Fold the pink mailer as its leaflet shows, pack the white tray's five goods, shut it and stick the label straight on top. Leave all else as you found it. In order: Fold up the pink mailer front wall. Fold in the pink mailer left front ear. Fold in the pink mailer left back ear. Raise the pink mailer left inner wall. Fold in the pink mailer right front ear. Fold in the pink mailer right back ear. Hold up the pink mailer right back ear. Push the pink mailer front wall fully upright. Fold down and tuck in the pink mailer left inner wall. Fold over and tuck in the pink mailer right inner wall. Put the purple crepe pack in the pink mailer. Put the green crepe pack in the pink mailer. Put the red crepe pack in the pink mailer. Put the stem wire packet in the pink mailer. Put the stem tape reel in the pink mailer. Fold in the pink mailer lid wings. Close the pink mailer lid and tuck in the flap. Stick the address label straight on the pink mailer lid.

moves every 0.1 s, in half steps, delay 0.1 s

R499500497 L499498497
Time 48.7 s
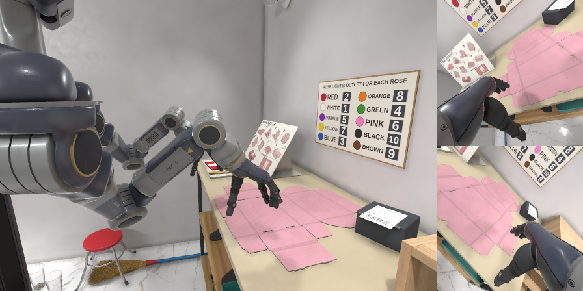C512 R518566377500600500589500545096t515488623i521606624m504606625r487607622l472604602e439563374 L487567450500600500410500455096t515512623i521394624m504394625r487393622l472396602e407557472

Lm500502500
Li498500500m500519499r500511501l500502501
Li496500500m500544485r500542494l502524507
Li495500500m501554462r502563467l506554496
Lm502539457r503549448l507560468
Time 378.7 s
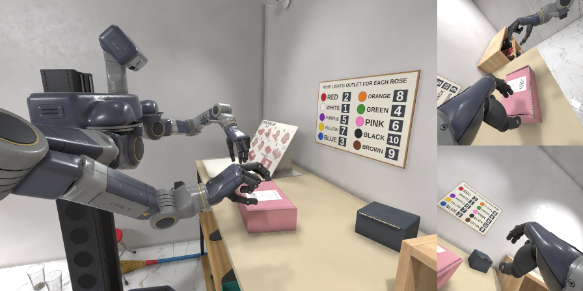C512 R523555379587544523542410512052t515513624i524580626m507580625r490540566l479539560e431514311 L516558464510598486452518586052t515487625i524420625m506419625r491459566l478461559e461537553

L467476597488474497500e390532534
R498498502 L476482574490480497500e415524519
L482486550494488499500
L491492525
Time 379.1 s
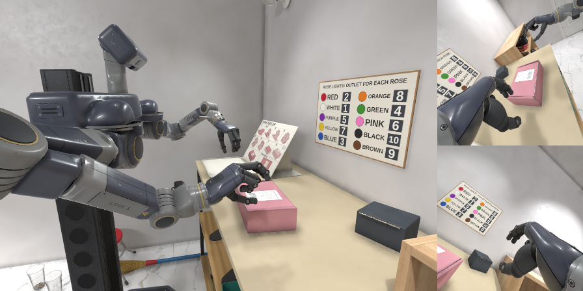C512 R523555379587544523542410512052t515513624i524580626m507580625r490540566l479539560e431514311 L510553483517597480439526575052t515487625i524420625m506419625r491459566l478461559e437544561

L497498508500498500500
hold
hold
R498498500
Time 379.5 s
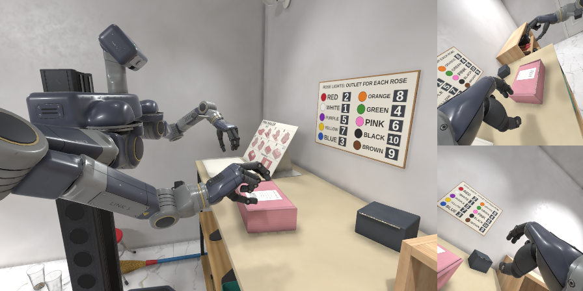C512 R524555379587544523542410512052t515513624i524580626m507580625r490540566l479539560e431514311 L509553485517596480438526574052t515487625i524420625m506419625r491459566l478461559e434545561

hold
hold
hold
hold
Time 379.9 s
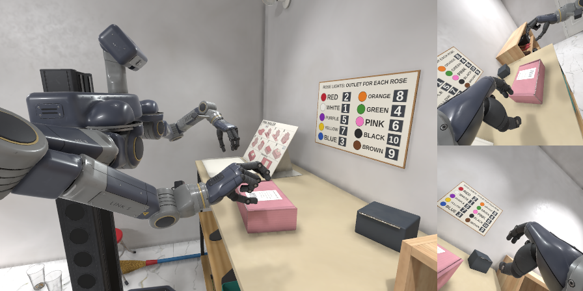C512 R524555379587544523542410512052t515513624i524580626m507580625r490540566l479539560e431514311 L509553485517596480438526574052t515487625i524420625m506419625r491459566l478461559e434545561

hold
hold
hold
hold
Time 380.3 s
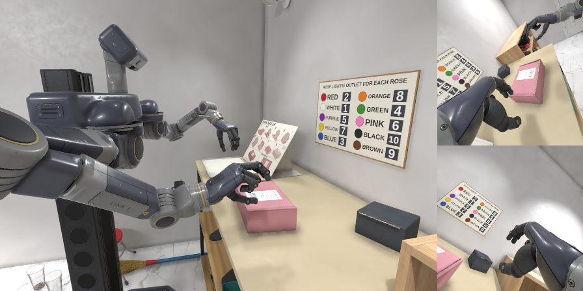C512 R524555379587544523542410512052t515513624i524580626m507580625r490540566l479539560e431514311 L509553485517596480438526574052t515487625i524420625m506419625r491459566l478461559e434545561

done
